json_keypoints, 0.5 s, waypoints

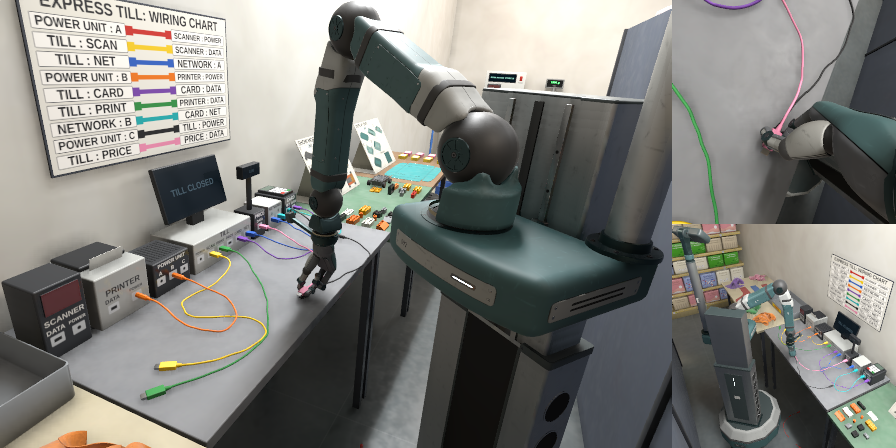R 168 -355 822, 56 23 -80, -74 -30 -60, 0, tips 49 52 114, 21 52 122, 5 37 70. Base. Camera 529 449 1343, -44 -83 -36, -89 45 5
{"arm": {"points": [101.7, -382.7, 917.4, 175.8, -352.0, 827.6, 161.0, -358.0, 815.6], "thumb": [49.2, 51.8, 113.5], "index": [20.6, 51.6, 122.2], "middle": [5.3, 36.9, 70.2]}, "base": [0.0, 0.0, 0.000]}

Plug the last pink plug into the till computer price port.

{"arm": {"points": [108.3, -418.5, 952.5, 185.4, -396.4, 862.7, 170.1, -400.8, 850.7], "thumb": [44.3, 52.7, 114.1], "index": [20.8, 50.3, 121.7], "middle": [5.2, 36.8, 70.2]}}
